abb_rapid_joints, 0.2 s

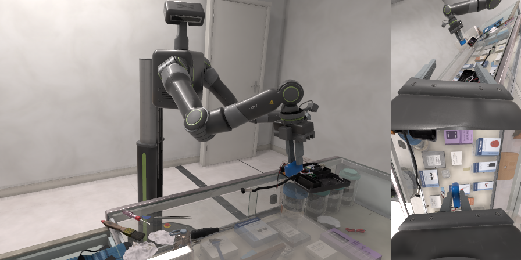R joints 39 50 77 50 -107 -47, 590 -498 183, 20 5 -98, 72 -68 11, 19. L joints 45 -1 54 94 -80 -127, 632 -67 197, -2 -100 3, -72 -1 -69, 97. Torso joints 810. Camera 490 -1335 478, -24 93 -26, 96 26 4
T_ROB_R: MoveAbsJ [38.7,50.5,76.7,50.5,-107.3,-47.3], vmax, fine, tool0;
T_ROB_R: g_MoveTo 18.8;
T_ROB_L: MoveAbsJ [45.2,-1.1,54.2,93.6,-79.6,-126.7], vmax, fine, tool0;
T_ROB_L: g_MoveTo 96.8;
Set_torso [809.6];

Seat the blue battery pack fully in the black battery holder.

T_ROB_R: MoveAbsJ [37.2,51.1,82.9,55.1,-105.1,-48.9], vmax, fine, tool0;
T_ROB_R: g_MoveTo 12.1;
T_ROB_L: MoveAbsJ [45.2,-1.1,54.1,93.5,-79.6,-126.7], vmax, fine, tool0;
T_ROB_L: g_MoveTo 93.3;
